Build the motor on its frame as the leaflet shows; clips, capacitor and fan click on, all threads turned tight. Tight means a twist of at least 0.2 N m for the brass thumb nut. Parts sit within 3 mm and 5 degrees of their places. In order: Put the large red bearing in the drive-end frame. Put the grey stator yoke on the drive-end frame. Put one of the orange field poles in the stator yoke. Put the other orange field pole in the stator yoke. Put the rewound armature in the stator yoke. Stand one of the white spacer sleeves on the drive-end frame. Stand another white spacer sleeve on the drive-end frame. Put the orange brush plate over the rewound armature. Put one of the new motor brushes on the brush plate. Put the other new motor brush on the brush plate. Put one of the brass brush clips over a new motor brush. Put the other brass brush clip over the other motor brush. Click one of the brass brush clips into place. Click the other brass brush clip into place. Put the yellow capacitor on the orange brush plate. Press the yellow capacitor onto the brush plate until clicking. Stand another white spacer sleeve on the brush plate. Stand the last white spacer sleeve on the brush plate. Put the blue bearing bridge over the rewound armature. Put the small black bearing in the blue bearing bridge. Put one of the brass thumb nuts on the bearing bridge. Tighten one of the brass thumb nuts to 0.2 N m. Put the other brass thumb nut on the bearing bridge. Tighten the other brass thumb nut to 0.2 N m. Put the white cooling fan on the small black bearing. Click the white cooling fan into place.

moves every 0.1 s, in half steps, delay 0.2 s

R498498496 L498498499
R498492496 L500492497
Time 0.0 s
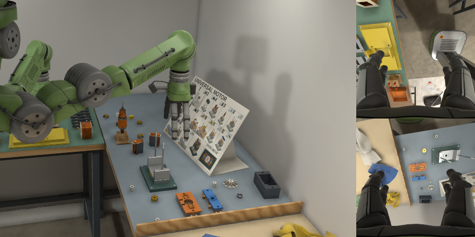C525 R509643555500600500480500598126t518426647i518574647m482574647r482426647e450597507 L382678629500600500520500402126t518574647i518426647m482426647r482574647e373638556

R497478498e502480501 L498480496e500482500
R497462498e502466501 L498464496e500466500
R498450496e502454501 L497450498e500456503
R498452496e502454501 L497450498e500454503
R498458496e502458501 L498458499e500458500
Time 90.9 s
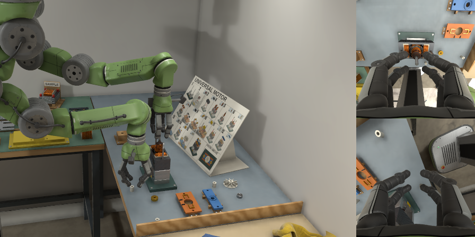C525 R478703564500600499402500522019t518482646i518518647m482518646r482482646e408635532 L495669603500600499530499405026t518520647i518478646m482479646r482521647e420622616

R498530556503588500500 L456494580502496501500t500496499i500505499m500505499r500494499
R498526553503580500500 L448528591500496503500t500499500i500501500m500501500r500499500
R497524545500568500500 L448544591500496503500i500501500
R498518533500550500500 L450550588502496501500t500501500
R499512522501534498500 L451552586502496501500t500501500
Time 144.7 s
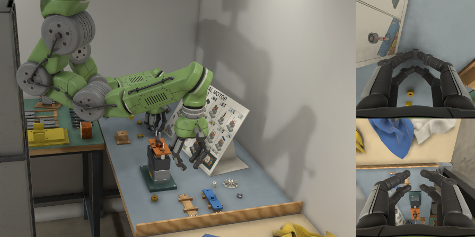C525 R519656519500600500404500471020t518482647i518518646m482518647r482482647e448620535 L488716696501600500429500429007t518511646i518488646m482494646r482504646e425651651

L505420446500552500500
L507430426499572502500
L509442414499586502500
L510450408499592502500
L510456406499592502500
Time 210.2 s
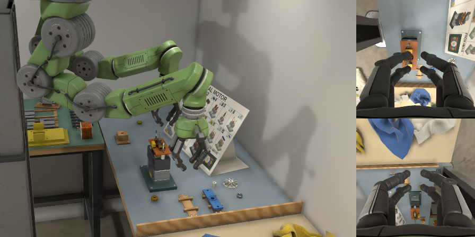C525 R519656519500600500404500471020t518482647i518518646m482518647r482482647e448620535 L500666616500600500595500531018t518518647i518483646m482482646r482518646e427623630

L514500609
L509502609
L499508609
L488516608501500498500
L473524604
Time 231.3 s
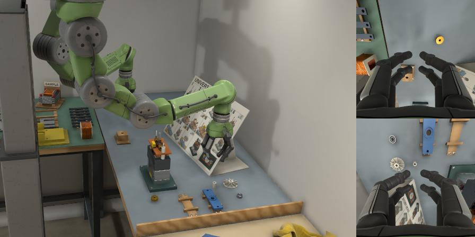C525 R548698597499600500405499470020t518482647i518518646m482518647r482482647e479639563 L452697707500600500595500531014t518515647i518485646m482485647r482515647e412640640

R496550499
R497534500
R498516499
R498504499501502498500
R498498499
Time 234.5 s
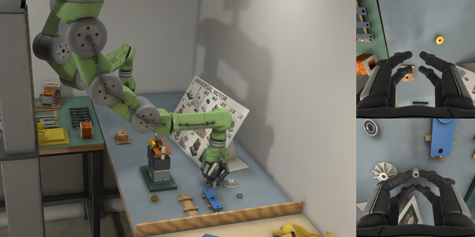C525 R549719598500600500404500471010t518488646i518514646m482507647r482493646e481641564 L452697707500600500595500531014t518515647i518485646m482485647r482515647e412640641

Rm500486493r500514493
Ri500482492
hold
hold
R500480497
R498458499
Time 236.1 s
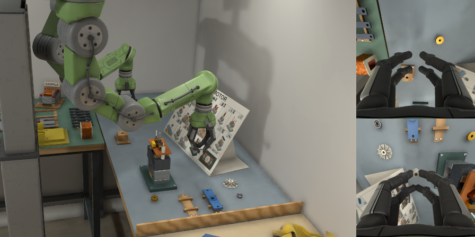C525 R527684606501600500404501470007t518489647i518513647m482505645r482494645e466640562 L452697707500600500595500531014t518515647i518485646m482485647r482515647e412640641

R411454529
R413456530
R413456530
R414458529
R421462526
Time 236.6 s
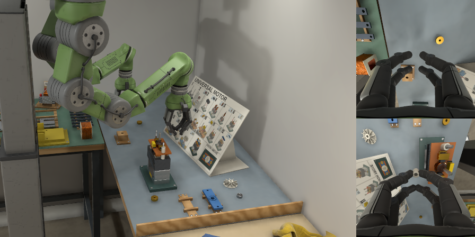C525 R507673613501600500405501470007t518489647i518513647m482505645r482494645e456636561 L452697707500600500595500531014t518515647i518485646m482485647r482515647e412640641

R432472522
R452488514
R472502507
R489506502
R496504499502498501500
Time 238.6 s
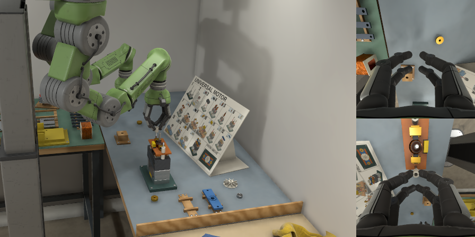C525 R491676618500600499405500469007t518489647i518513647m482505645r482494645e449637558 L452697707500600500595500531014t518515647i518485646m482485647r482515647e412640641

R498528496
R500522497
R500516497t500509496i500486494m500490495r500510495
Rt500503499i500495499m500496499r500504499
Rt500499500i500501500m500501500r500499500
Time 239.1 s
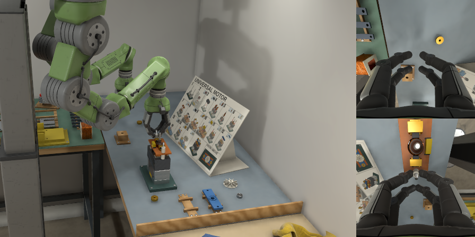C525 R491683618500600499405500469008t518489647i518513647m482505646r482494645e449639557 L452697707500600500595500531014t518515647i518485646m482485647r482515647e412639641

Rt500499500i500501500m500501500r500499500
Rt500498500i500501500m500502500r500498500
Rt500498500i500502500m500502500r500498500
R498500499t500494500i500505500m500507500r500493500
Ri500505499m500509500r500491500
Ri500502499
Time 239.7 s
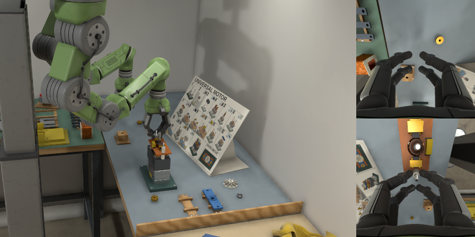C525 R491684618500600499405500469014t518486647i518516647m482508646r482491646e449639557 L452697707500600500595500531014t518515647i518485646m482485647r482515647e412639641

Ri500499500m500505501
hold
Ri500499500
Rm500501500r500499501
hold
hold
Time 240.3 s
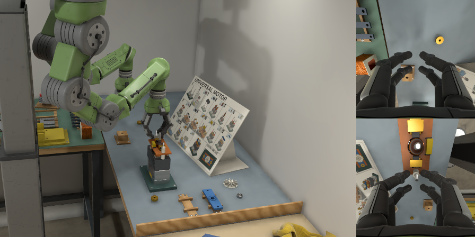C525 R491684618500600499405500469020t518482647i518518647m482518647r482482647e449639557 L452697707500600500595500531014t518515647i518485646m482485647r482515647e412639641

R497480498
R498456499
R500434497
R504418495t500498500i500502500m500502500r500498500
R518416479t500493500i500508500m500508500r500492500
R537426463t500490500i500511500m500511500r500489500
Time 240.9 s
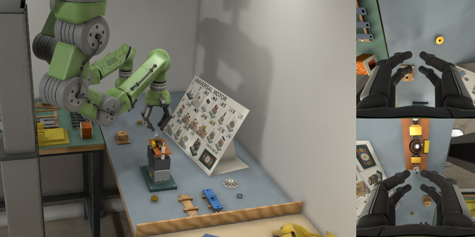C525 R492671618500600500405500469021t518481647i518518647m482518647r482482647e449633558 L452697707500600500595500531014t518515647i518485646m482485647r482515647e412639641

R556452444
R569478434
R571508431
R570532432
R564550438e514520488
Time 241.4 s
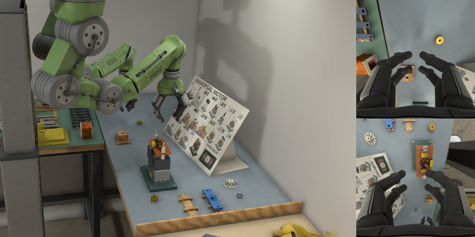C525 R506661604500600500405500469041t518471647i518529647m482529647r482471647e453624556 L452697707500600500595500531014t518515647i518485646m482485647r482515647e412639641

R558560441
R555568446
R552572449
R551574451
R550576452
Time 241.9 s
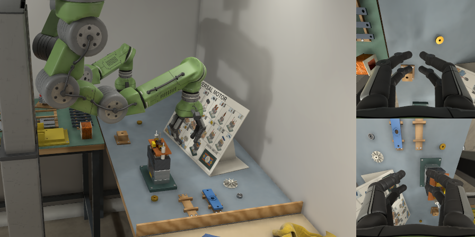C525 R523677589499600499405499469042t518471647i518529647m482529647r482471647e457631553 L452697707500600500595500531014t518515647i518485646m482485647r482515647e412639641

R550576452
R548576451
R548576451501502498500
R550574452
R545566456
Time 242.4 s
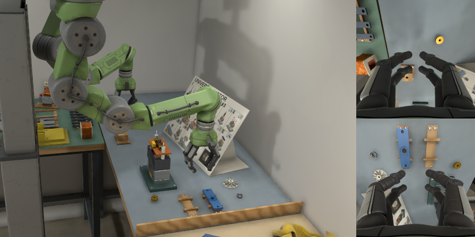C525 R536698577499600500405499469042t518471647i518529647m482529647r482471647e464638552 L452697707500600500595500531014t518515647i518485646m482485647r482515647e412639641

R537558463
R526542475
R517528483
R509514492
hold
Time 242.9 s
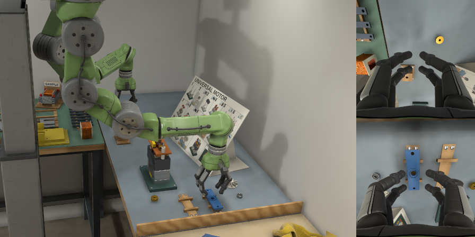C525 R546712568499600500405499469042t518471647i518529647m482529647r482471647e471640551 L452697706500600500595500531014t518515647i518485646m482485647r482515647e412639641

hold
hold
hold
hold
R500512500
R502524501
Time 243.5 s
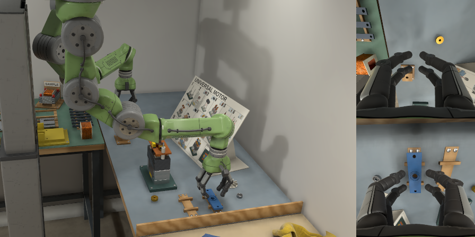C525 R546712568500600500405500469042t518471647i518529647m482529647r482471647e471640551 L452697706500600500595500531014t518515647i518485646m482485647r482515647e412639641

R500526500
R498522499
R497518500
R497512500
R498506499
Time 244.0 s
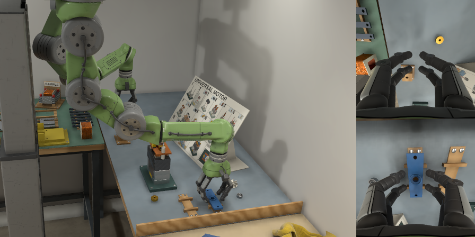C525 R546717568500600500405500469042t518471647i518529647m482529647r482471647e472642551 L452697707500600500595500531014t518515647i518485646m482485647r482515647e412639641

hold
hold
Rt500504500i500497500m500497500r500504500
Rt500506500i500495500m500495500r500506500
Rt500506500i500495500m500495500r500506500
Rt500506500i500495500m500495500r500506500
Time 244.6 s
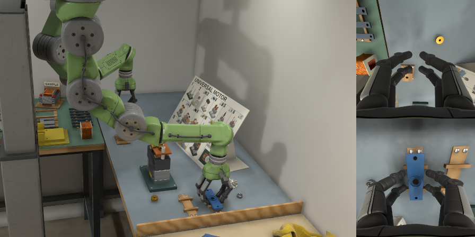C525 R546719568500600500405500469036t518475647i518527647m482527647r482474647e472642551 L452697706500600500595500531014t518515647i518485646m482485647r482515647e412639641

Rt500506500i500495500m500495500r500506500
Rt500502499i500498499m500498499r500503499
Rt500508497i500488496m500488496r500511496
Rt500514494i500479492m500479492r500520492
Rt500519493i500474490m500474490r500525490
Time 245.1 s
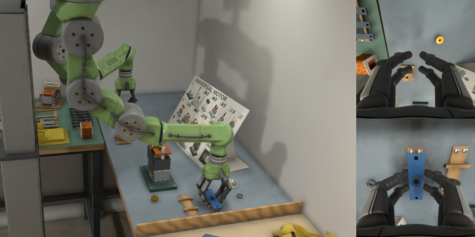C525 R546719568500600500405500469030t518478647i518525647m482524647r482478647e472642551 L452697706500600500595500531014t518515647i518485646m482485647r482515647e412639641

Rt500518493r500525490
hold
Rr500524490
hold
R497494500
R493480502
R488460506
R478442513
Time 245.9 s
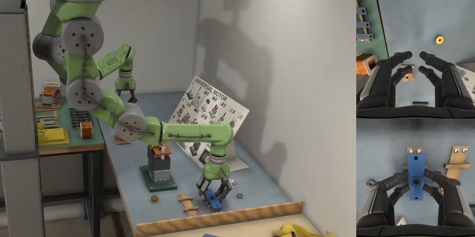C525 R546717569500600500405500469028t518479647i518524646m482523646r482479646e472642551 L452697706500600500595500531014t518515647i518485646m482485647r482515647e412639641

R467426521
R457418528500500500500
R451416533
R447418535
R445418534
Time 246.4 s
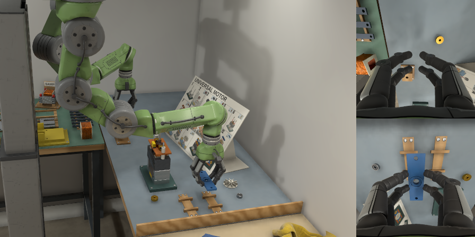C525 R537699575501600500405501470028t518479647i518524646m482523646r482479646e463639551 L452697706500600500595500531014t518515647i518485646m482485647r482515647e412639641

R445418534
R445418537
R443422537
R440424540
R435430541
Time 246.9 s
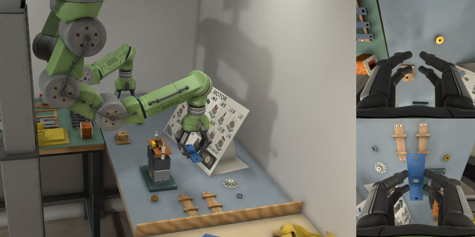C525 R523677584501600500405501470028t518479647i518524646m482523646r482479646e455633551 L452697707500600500595500531014t518515647i518485646m482485647r482515647e412639641

R430440545
R423456550
R421474553
R427498548
R440516538
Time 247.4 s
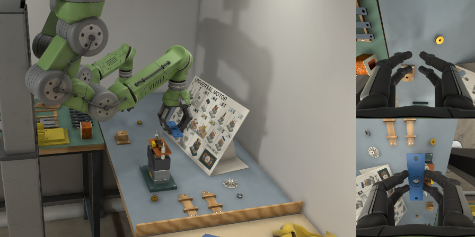C525 R502664598501600500405501470028t518479647i518524646m482523646r482479646e448627551 L452697707500600500595500531014t518515647i518485646m482485647r482515647e412639641

R465528521
R488528506e495512496
R498518499e498502496
Re498500499
R497500498
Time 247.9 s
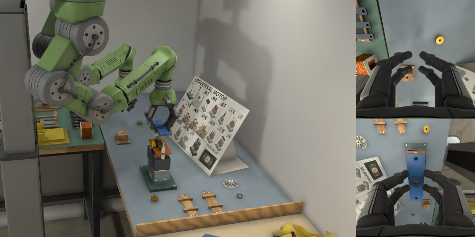C525 R496669602500600500405500470028t518479647i518524646m482523646r482479646e445630550 L452697707500600500595500531014t518515647i518485646m482485647r482515647e412639641

hold
R498500499
R498508499500498500500
R497516498500496500500
R497520498
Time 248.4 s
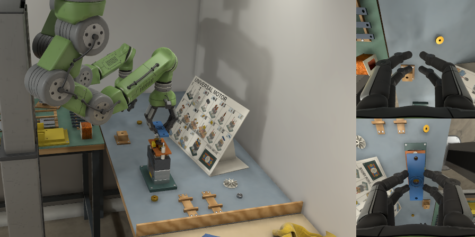C525 R496671602500600500405500469028t518479647i518524646m482523646r482479646e445630550 L452697707500600500595500531014t518515647i518485646m482485647r482515647e412639641

R498520499
R500518500
R500516500
R500514497
R500512497
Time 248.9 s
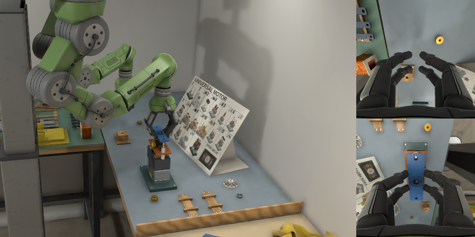C525 R496676603500600500405500468028t518479647i518524646m482523646r482479646e445634549 L452697707500600500595500531014t518515647i518485646m482485647r482515647e412639641

R498506499
hold
hold
R497508498
R497516498
R498516499
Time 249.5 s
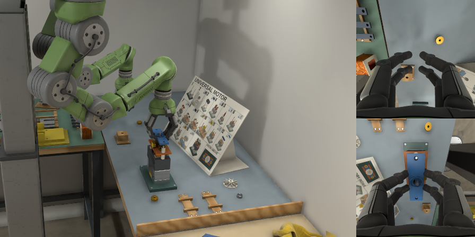C525 R496678602500600500405500468028t518479647i518524646m482523646r482479646e444635549 L452697707500600500595500531014t518515647i518485646m482485647r482515647e412639641

R498512499t500513495i500481493m500481493r500518493
R500506497t500505498i500493498m500493498r500506498
Rt500499500i500501500m500501500r500499500
Rt500499500i500501500m500501500r500499500
R498500499t500498500i500502500m500502500r500499500
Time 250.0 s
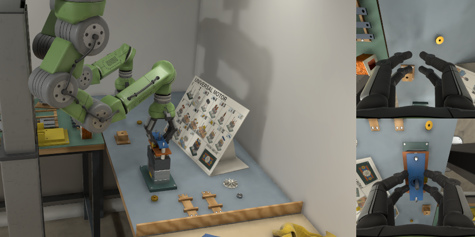C525 R496681602500600500405500468029t518479647i518524646m482524646r482478647e444637549 L452697707500600500595500531014t518515647i518485646m482485647r482515647e412639641

Rt500498500i500502500m500502500r500498500
Rt500496500i500504500m500504500r500496500
Ri500503500m500503500
Rt500497500i500501500m500501500r500497500
Ri500499500
hold
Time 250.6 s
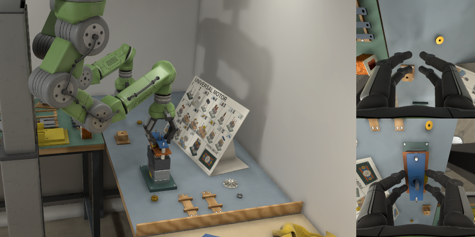C525 R496681602500600500405500468040t518472647i518528646m482528646r482472647e444637549 L452697707500600500595500531014t518515647i518485646m482485647r482515647e412639641

hold
R498478499
R498454499
R500428497
R508418493
R539442481
R569480467
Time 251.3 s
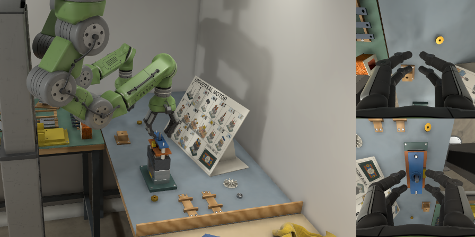C525 R497670602500600500405500468039t518472647i518528646m482528646r482472647e445629550 L452697707500600500595500531014t518515647i518485646m482485647r482515647e412639641

R587518460
R589542461
R586554461
R583556462
R575552463
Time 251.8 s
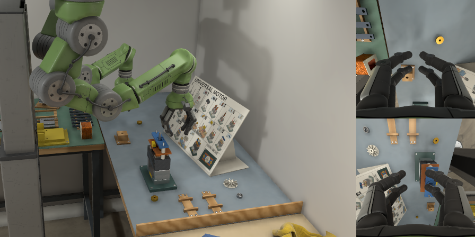C525 R516671594499600500405499468039t518472647i518528646m482528646r482472647e455630554 L452697707500600500595500531014t518515647i518485646m482485647r482515647e412639641

R563546469
R547534477
R532524484
R516512492
hold
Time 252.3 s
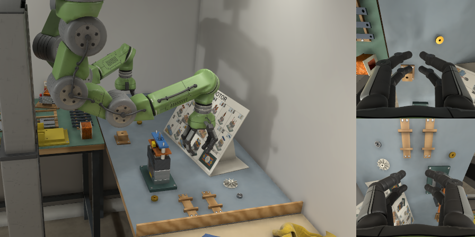C525 R533683586499600500405499468039t518472647i518528646m482528646r482472647e464633555 L452697707500600500595500531014t518515647i518485646m482485647r482515647e412639641

hold
R498498499501500498500
R498500499
hold
hold
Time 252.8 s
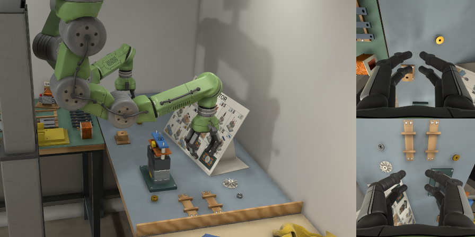C525 R534684586500600500405500468039t518472647i518528646m482528646r482472647e465634555 L452697707500600500595500531014t518515647i518485646m482485647r482515647e412639641

Rt500493502i500507502m500506502r500493502
Rt500478504i500522504m500521504r500478504
Rt500464502i500536502m500536502r500464502
Rt500466498i500537498m500538498r500463498
Rt500476496i500526496m500526496r500474496
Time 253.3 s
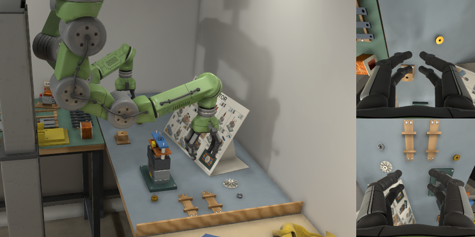C525 R534684586500600500405500468082t518450651i518548650m482548651r482452651e464634555 L452697707500600500595500531014t518515647i518485646m482485647r482515647e412639641

Rt500488497
hold
hold
hold
B501500500
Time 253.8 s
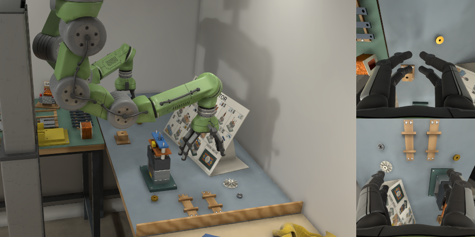C525 R534684586500600500405500468126t518426647i518574647m482573647r482426647e464634555 L452697707500600500595500531014t518515647i518485646m482485647r482515647e412639641

B508499500
B521498500
B533498500
B540497500
B539497500
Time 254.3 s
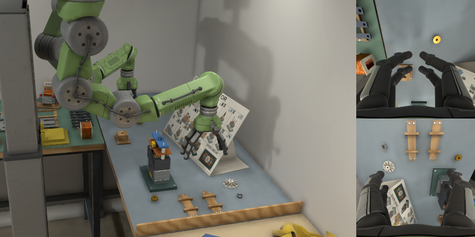C525 R540683587501600500405501468126t518426647i518574647m482573647r482426647e472634557 L457696708501600500595499531014t518515647i518485646m482485647r482515647e419639642

B531498500
B517499499
hold
hold
hold
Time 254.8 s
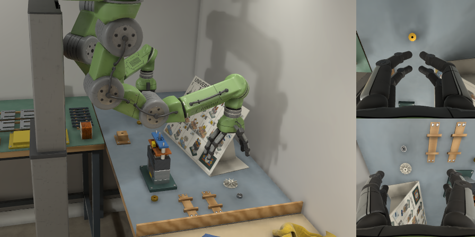C525 R556685591499600500405499468126t518426647i518574647m482573647r482426647e484634559 L474697711499600500595501531014t518515647i518485646m482485647r482515647e432639645

hold
hold
hold
hold
hold
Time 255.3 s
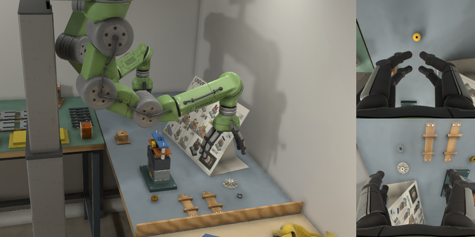C525 R554684590500600500405500468126t518426647i518574647m482573647r482426647e484634559 L472697711500600500595500531014t518515647i518485646m482485647r482515647e432639645

hold
hold
R500504497t500504500i500497500m500497500r500503500
R507512498t500509500i500491500m500491500r500509500
R510514497t500512500i500488500m500489500r500511500
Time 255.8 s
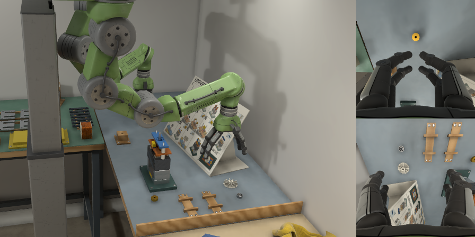C525 R554684590500600500405501468126t518427647i518573647m482573647r482427647e484634559 L471697711500600500595500531014t518515647i518485646m482485647r482515647e432639645

R508512496t500510499i500489499m500489499r500510499
R504512495t500507499i500489499m500489499r500510499
R501512496t500506500i500489500m500489500r500510500
R504514495t500505500i500487500m500488500r500511500
R508516493t500506500i500487498m500487498r500512500
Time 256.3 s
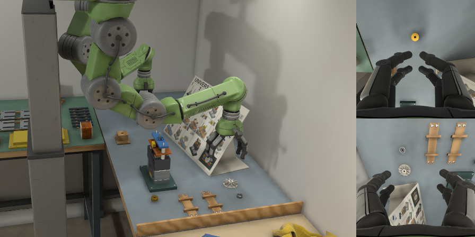C525 R556688589500600500405500468097t518442646i518555646m482555646r482444647e485635559 L472697711500600500595500531014t518515647i518485646m482485647r482515647e432639645

R509522494t500507500i500488493m500488494r500511497
R511524496t500508500i500487487m500487487r500512491
R509524494t500509499i500488486m500488486r500513485
R510522493t500509495i500489491m500489490r500511487
R508524493t500509491i500490496m500490496r500510492
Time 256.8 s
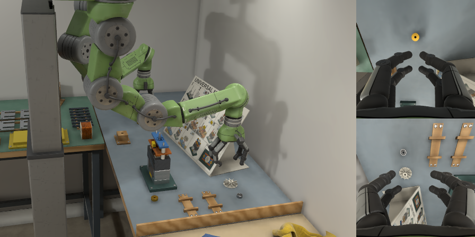C525 R559694588500600500405500468060t518455646i518531632m482532633r482466635e487637560 L472697711500600500595500531014t518515647i518485646m482485647r482515647e432639645

R508524493t500510488i500497499m500497499r500509497
R510524493t500512489i500496500m500495500r500504499
R513526492t500510493i500497500m500497500r500504500
R512526494t500508497
R510526493t500496502r500502500
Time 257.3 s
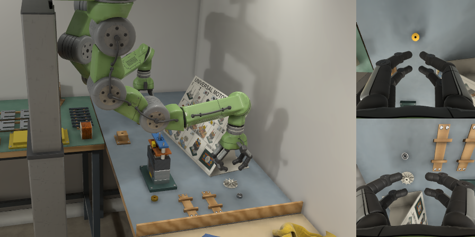C525 R562700587500600500405500468037t518471631i518524631m482524631r482475630e490638560 L472697711500600500595500531014t518515647i518485646m482485647r482515647e432639645

R510526493t500502498i500493497m500493497r500508497
R510526493t500502499i500499500m500499500r500501500
R509524494t500507497i500495498m500495498r500506498
R509522494t500503500i500503501m500503501r500497501
R509520494i500503501m500503501r500497501
